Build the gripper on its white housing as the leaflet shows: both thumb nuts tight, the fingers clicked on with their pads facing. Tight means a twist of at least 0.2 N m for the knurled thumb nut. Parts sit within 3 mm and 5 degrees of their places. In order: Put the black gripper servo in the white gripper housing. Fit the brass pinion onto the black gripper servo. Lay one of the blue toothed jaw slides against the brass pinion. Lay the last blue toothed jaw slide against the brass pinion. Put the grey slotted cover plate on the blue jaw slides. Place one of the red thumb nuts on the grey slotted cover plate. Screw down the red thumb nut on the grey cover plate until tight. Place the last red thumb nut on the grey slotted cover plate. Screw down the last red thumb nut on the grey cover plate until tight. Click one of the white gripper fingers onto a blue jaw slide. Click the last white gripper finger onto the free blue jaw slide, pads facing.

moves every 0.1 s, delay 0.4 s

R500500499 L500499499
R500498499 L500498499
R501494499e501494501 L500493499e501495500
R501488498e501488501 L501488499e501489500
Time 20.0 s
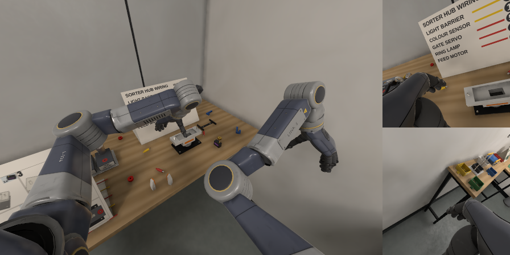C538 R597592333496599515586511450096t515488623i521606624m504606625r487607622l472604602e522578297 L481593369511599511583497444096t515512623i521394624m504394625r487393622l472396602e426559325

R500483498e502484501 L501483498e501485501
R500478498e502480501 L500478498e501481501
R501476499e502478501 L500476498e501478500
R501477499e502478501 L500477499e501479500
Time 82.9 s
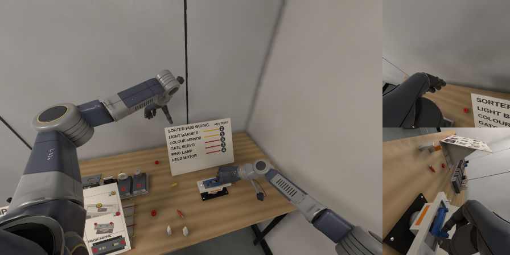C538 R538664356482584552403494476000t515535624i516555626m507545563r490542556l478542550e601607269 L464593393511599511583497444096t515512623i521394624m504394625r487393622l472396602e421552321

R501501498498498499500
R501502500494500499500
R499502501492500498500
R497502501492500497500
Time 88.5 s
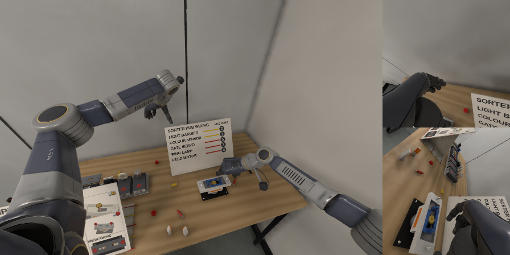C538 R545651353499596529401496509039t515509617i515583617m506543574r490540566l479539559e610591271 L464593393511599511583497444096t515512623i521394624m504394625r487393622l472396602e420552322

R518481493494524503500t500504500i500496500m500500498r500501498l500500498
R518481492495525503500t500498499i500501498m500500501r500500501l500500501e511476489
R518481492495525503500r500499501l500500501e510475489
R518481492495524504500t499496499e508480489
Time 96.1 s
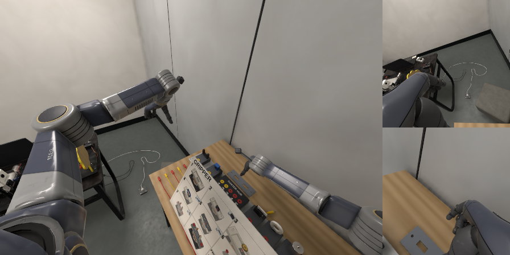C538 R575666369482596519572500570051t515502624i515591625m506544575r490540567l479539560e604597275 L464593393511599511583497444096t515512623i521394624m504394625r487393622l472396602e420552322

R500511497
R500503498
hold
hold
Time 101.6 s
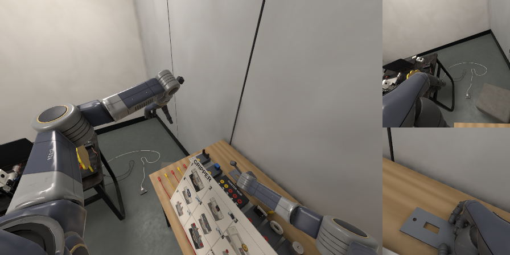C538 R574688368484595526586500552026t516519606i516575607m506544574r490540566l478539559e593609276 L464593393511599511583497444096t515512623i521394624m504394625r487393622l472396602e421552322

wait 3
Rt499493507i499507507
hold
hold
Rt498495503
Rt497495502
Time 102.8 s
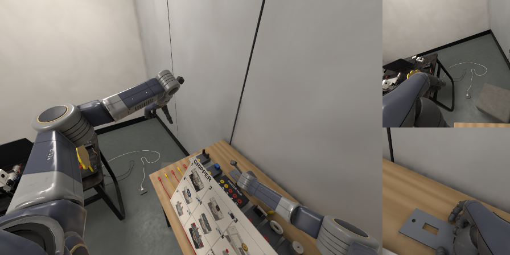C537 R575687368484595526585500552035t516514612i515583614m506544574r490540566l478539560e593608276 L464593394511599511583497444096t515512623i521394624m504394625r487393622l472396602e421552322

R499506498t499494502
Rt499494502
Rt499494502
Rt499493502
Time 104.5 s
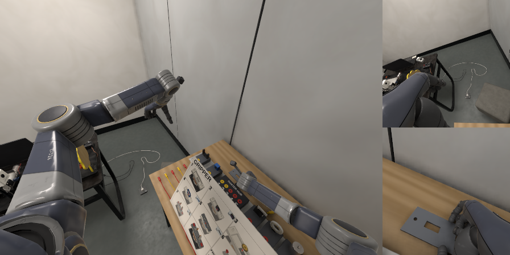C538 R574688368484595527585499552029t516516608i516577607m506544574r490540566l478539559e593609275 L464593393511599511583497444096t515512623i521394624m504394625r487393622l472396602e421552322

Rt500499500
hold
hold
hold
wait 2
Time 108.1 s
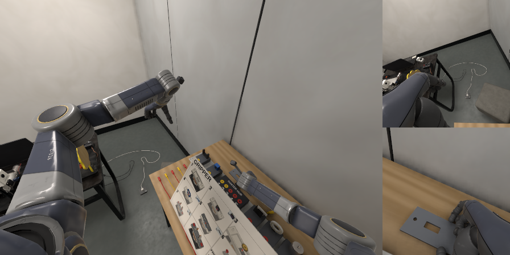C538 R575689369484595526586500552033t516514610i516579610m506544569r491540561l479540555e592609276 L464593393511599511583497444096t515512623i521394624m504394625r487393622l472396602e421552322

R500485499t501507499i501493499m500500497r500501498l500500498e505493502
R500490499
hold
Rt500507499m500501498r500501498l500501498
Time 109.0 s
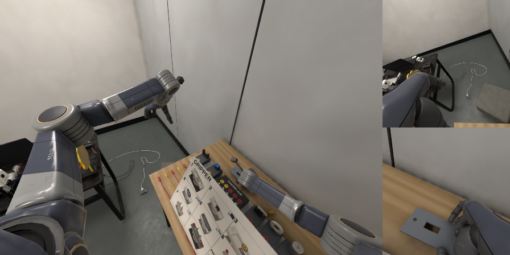C538 R575682368484595526586500552033t516514610i516579610m506544564r490543557l478541551e595607275 L464593393511599511583497444096t515512623i521394624m504394625r487393622l472396602e421552321

R498457490500496500500e519484495
R497453482500493500500e524483488
R495454474500490500500e526483482
R493459466500487500500e527484475
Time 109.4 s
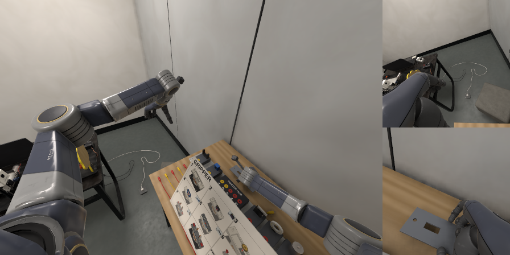C538 R575675368484595526585500552033t515514610i516579610m506545563r490543556l478542551e599604274 L464593393511599511583497444096t515512623i521394624m504394625r487393622l472396602e421552321

R491464459499484500500e526485470
R490470455499483500500e525486466
R490475455500482500500e522485465
R491480459500483500500e518484468
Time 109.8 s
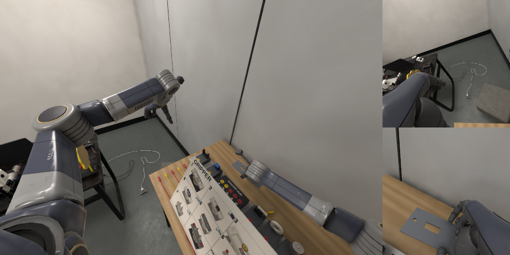C538 R573655359482595525578499562033t515514610i516579610m506545563r490543556l478542551e611596265 L464593393511599511583497444096t515512623i521394624m504394625r487393622l472396602e420552321

R492483465499486501500e514485473
R493486473499489501500e510488479
R495490480499492500500e506490486
R497495489e503495493
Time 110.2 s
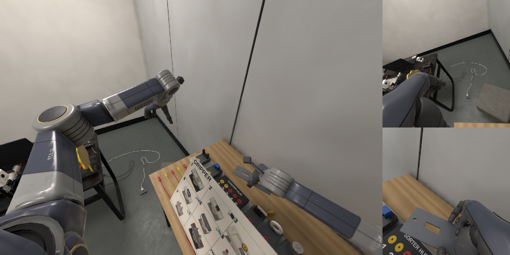C538 R568642340476595519560499580033t515514610i516579610m506545563r490543556l478542551e620590250 L464593393511599511583497444096t515512623i521394624m504394625r487393622l472396602e420552322

Re501498499
hold
hold
hold
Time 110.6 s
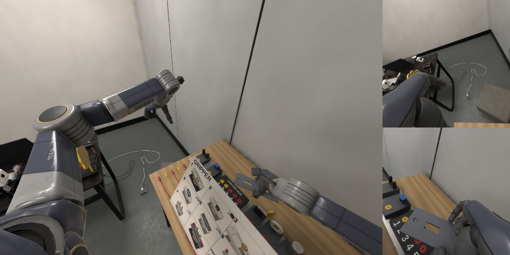C537 R566637330474595515548499588033t515514610i516579610m506545563r490543556l478542551e623586243 L464593394511599511583497444096t515512623i521394624m504394625r487393622l472396602e421552322

hold
B500501495
B500503486
B499506476
B499509467
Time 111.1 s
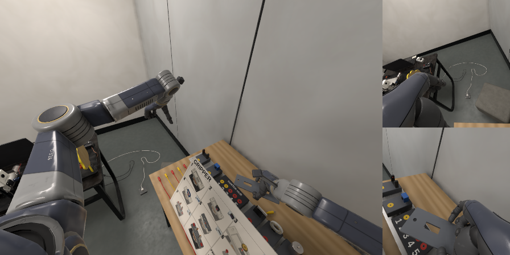C538 R566637329474595514548500588033t515514610i516579610m506545563r490543556l478542551e624586243 L464593394511599511583497444096t515512623i521394624m504394625r487393622l472396602e421553322

B499511458
B500513450
B500514443
B499516437
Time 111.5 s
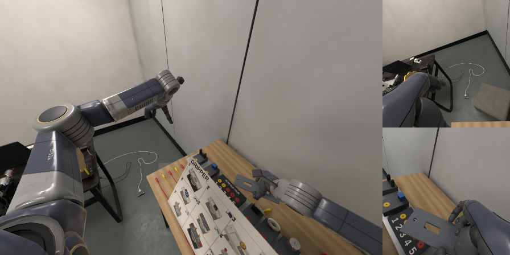C538 R566637329474595514548500588033t515514610i516579610m506545563r490543556l478542551e623586241 L463593393511599511583497444096t515512623i521394624m504394625r487393622l472396602e421552323

B499517431
B500518427
B500519424
B499520422
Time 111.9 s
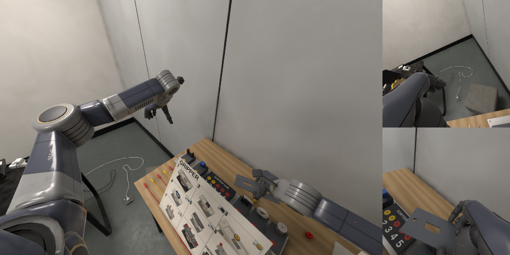C538 R566637329474595514548500588033t515514610i516579610m506545563r490543556l478542551e623586240 L464593394511599511583497444096t515512623i521394624m504394625r487393622l472396602e422552324

B499520421
B499519422
B499519425
R500499499 B500518428
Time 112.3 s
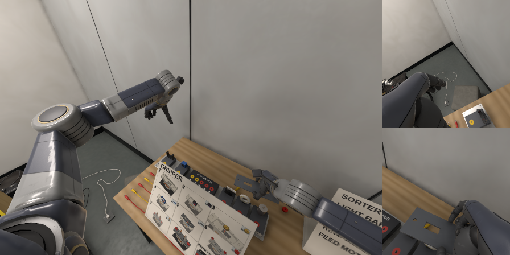C537 R566637329474595515548500588033t515514610i516579610m506545563r490543556l478542551e623586239 L464593394511599511583497444096t515512623i521394624m504394625r487393622l472396602e422552324

B500517432
B499516437
B499514444
B500512451
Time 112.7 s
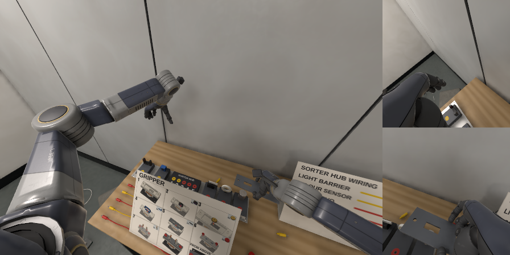C537 R566637330474595515548500588033t515514610i516579610m506545563r490543556l478542551e623586240 L464593394511599511583497444096t515512623i521394624m504394625r487393622l472396602e422552324

B500510459
B499508468
B499506478
B500503487
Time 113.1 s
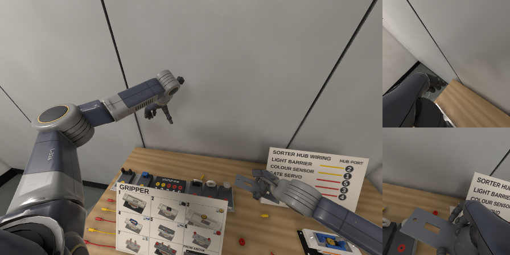C538 R566637329474595515548500588033t515514610i516579610m506545563r490543556l478542551e623586241 L464593394511599511583497444096t515512623i521394624m504394625r487393622l472396602e422552323

hold
hold
hold
hold
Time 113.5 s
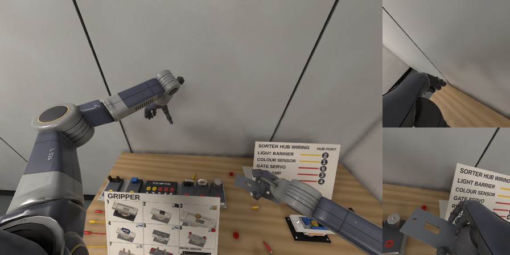C538 R566637329474595515548500588033t515514610i516579610m506545563r490543556l478542551e624586243 L464593394511599511583497444096t515512623i521394624m504394625r487393622l472396602e421552322

hold
R511502495500498500500t501507499r500500499
R524506491500495500500
R537509487500492500500e509480462
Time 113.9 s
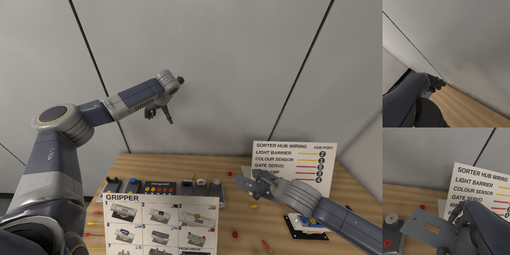C538 R566637329474595514548500588033t515514610i516579610m506545563r490543556l478542551e623586243 L464593394511599511583497444096t515512623i521394624m504394625r487393622l472396602e420552322

R547512484500490501500e508470460
R553514482500489501500e506461465
R552513482500489501500
R545510486501491500500e502461491
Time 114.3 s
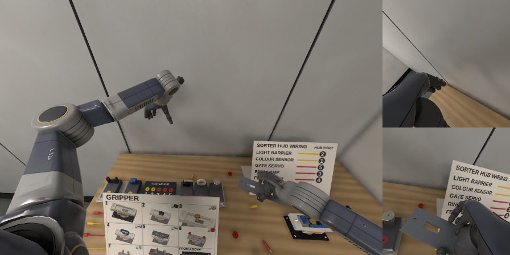C538 R573639327473595513543500590033t516514610i516579610m506545563r490543556l478542551e626582232 L464593393511599511583497444096t515512623i521394624m504394625r487393622l472396602e421552322

R538508489501493500500e500487490
R535509489500493500500e497517481
R538511488500492500500e492544474
R544514485500490500500e488552478
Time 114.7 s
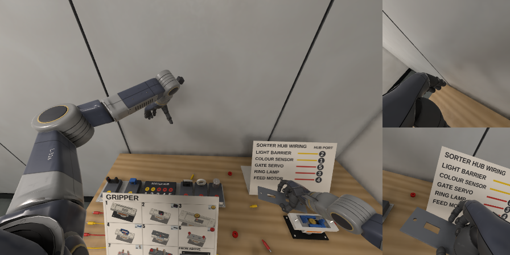C537 R595646320470595508528501596033t516514610i516579610m506545563r490543556l478542551e627564222 L464593394511599511583497444096t515512623i521394624m504394625r487393622l472396602e420552322

R543519484500490500500e489542491
R538522486500491500500e493531503
R527522491500493500500e495522507
R514520495500496499500e497516509
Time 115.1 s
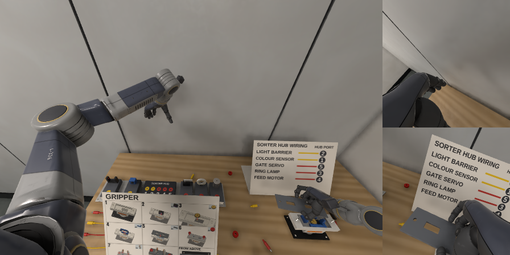C538 R613650315469595505517501598033t516514610i516579610m506545563r490543556l478542551e624579211 L464593394511599511583497444096t515512623i521394624m504394625r487393622l472396602e421552322

R505514497500498499500e498510506
Re499504503
hold
hold
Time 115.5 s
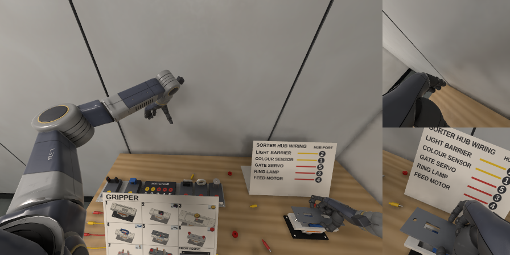C537 R628660310468595501506501600033t516514610i516579610m506545563r490543556l478542551e621590213 L464593394511599511583497444096t515512623i521394624m504394625r487393622l472396602e420553322

R499500499
R499502500501500499500
R499505500
R499506499
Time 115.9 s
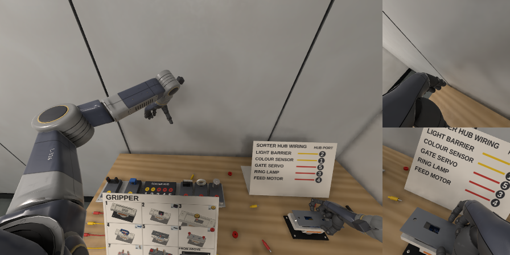C537 R629663309468595501505501600033t516514610i516579610m506545563r490543556l478542551e621591213 L464593394511599511583497444096t515512623i521394624m504394625r487393622l472396602e420553322

R499506499
R499506499
R499506499
R499506499
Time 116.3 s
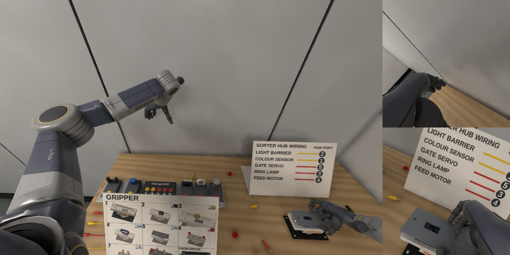C537 R629665309469595502505500600033t516514610i516579610m506545563r490543556l478542551e620593213 L464593394511599511583497444096t515512623i521394624m504394625r487393622l472396602e420553322

R499505500
R499503500
hold
R499499499
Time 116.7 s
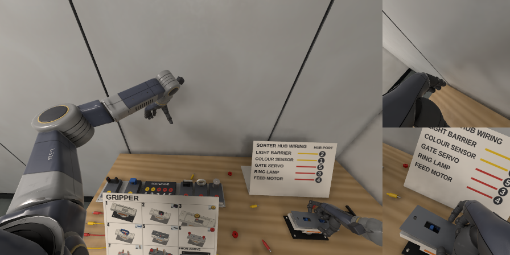C537 R629668309469595502505500600033t516514610i516579610m506545563r490543556l478542551e619595214 L464593394511599511583497444096t515512623i521394624m504394625r487393622l472396602e420553322

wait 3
Rt500504499i500497499
Rt500499500i500499500
Rt499498503i500502503
Rt499498504i500503505
Rt499496507i500505507
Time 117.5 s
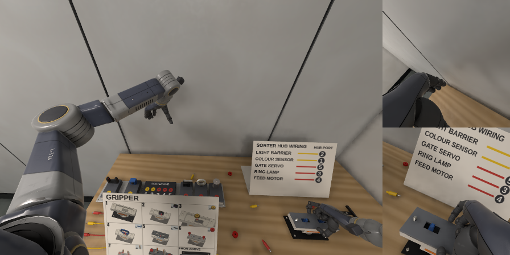C537 R629669309469595502505500600035t515513611i516580612m506545563r490543556l478542551e619595214 L464593394511599511583497444096t515512623i521394624m504394625r487393622l472396602e420553322

Rt499497507i500504506
Rt500498505
Rt500499501i500501502m500499503r500499502l500499502
R500494499t501499500i500501501m500499507r500499504l500499503
R501486499m500498507r500497505l501498506e505489499
R504480499m500500506r500499506l501499503
R508480499t500499500m500500505
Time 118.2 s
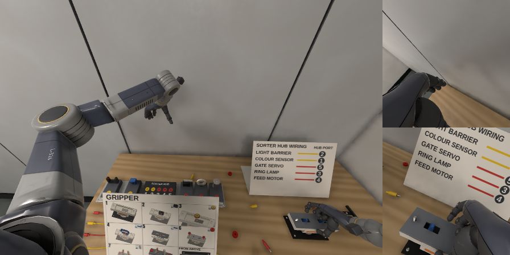C537 R629669309469595502505500600041t515509619i515585619m506545563r490543556l478542551e619595214 L464593394511599511583497444096t515512623i521394624m504394625r487393622l472396602e420553322

R508484499r500500504l500500502
hold
R500498499r500500502
Rl500500502
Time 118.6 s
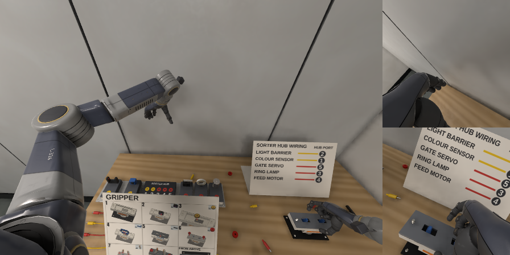C537 R630663309469595502505500600042t516508618i515586620m506543571r490540562l479540556e621591213 L464593394511599511583497444096t515512623i521394624m504394625r487393622l472396602e420552322

Rr500500501
Rt500499500i500501500
Rt500495503i499506503
Rt501489505i499513505
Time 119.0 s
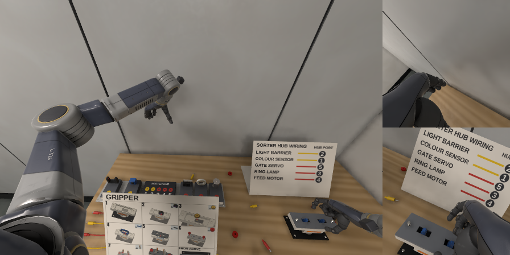C537 R632660309469595502505500600042t515508618i515586620m506543574r490540566l478540559e621590213 L464593394511599511583497444096t515512623i521394624m504394625r487393622l472396602e420552322

Rt498486505i500515504
Rt498486502i501512501l501499501
Rt502492500
Rt501495499
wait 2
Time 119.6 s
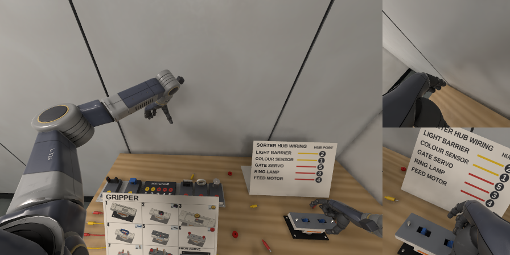C537 R632660309469595502505500600063t515494624i515602624m506543574r490540566l478540559e621590213 L464593394511599511583497444096t515512623i521394624m504394625r487393622l472396602e420552322

R493489500500501499500t500512501i500492501
R485480501i500489502
R470478503500501497500t500512501i500488501e505477493
R455481505500502496500t500512500i500487500e507471497
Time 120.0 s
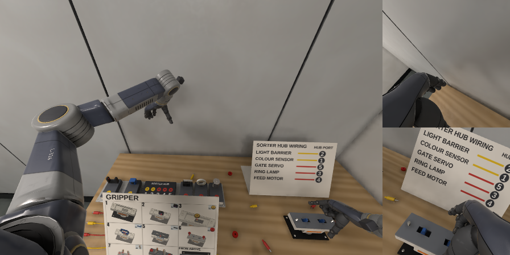C537 R632660309469595502505500600072t515487623i515605624m506543574r490540566l479539560e621590213 L464593394511599511583497444096t515512623i521394624m504394625r487393622l472396602e420552322

R446485507499502495500t500513500i500489500e509466505
R444489510499503495500t500512500i500489500e511462520
R447491515500503496500t500512500i500488500e511463532
R452492520500502496500t500510500i500489500e507484537
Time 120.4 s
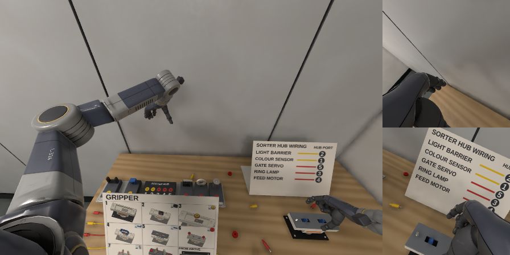C537 R620652311473596502507500600050t515502624i515591626m506543574r490540566l479539560e623580210 L464593394511599511583497444096t515512623i521394624m504394625r487393622l472396602e420553322

R456493528499502496500t500502500i500497500l500500499e504506540
R458493537500503496500t500497500i500499500l500501500e500518549
R462493542500503496500t500502500i500498500l500501500
R467493546500503496500l500500501
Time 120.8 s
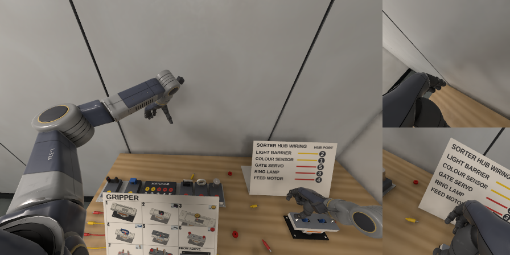C537 R597648318481598502510500600027t515517624i515576626m506543574r490540566l479539560e627567222 L464593394511599511583497444096t515512623i521394624m504394625r487393622l472396602e421552322

R469494548500502496500t500505500
R472495550500502497500t500504499i500495499l500500499e481502560
R474498551500502497500t499501500i499499500l500500499
R475503551500502496500
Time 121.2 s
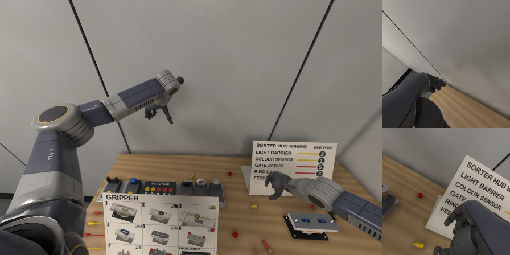C537 R581646336487599502514500599025t515519625i516573626m506543574r490540566l479540560e626575245 L464593394511599511583497444096t515512623i521394624m504394625r487393622l472396602e420553322

R476513547500502496500t500499500
R479523544500502496500e461512545
R483535537500501496500e460515538
R487544528500501496500e461523528
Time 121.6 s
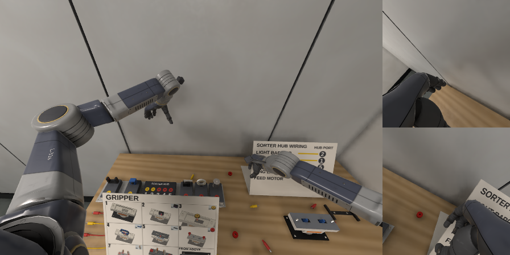C538 R569645359492600501516501599021t515521624i515572625m506543574r490540566l479539559e615576270 L464593393511599511583497444096t515512623i521394624m504394625r487393622l472396602e420552322

R492546517501502497500e466526519
R496543509501501498500e472524511
R500536504501501498500e478520506
R501528500e484515503
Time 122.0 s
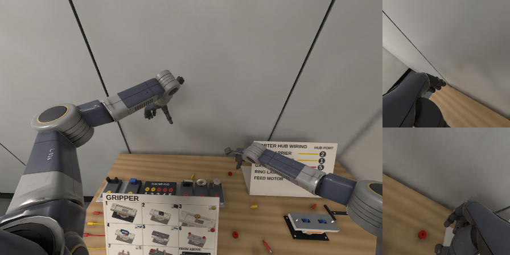C538 R561660376497600499519501598022t515521624i515572626m506543574r490540566l479539559e598583287 L464593393511599511583497444096t515512623i521394624m504394625r487393622l472396602e421552321

R502516498
R501505498
hold
hold
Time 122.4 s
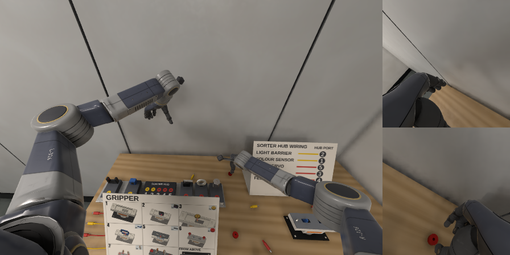C538 R560676379500600499520501598022t515521624i515572626m506543574r490540566l479539559e589592290 L464593393511599511583497444096t515512623i521394624m504394625r487393622l472396602e421552321

hold
hold
R501500498
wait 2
R500507498
R499515498500499500500
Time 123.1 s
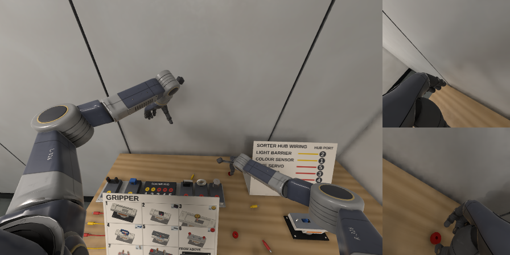C538 R560678379500600500520500598022t515521624i515572626m506543574r490540566l479539559e588593290 L464593393511599511583497444096t515512623i521394624m504394625r487393622l472396602e421552321

R499516498
R500513499
R500507498
R500501498
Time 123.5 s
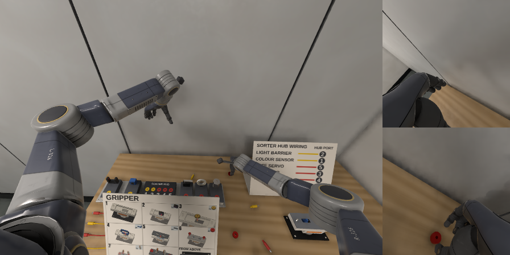C538 R560681379500600500520500598022t515521624i515572626m506543574r490540566l479539559e587595290 L464593393511599511583497444096t515512623i521394624m504394625r487393622l472396602e421552322

hold
Rt500504501i500495500
Rt500511501i500494500
Rt500511500i500494500
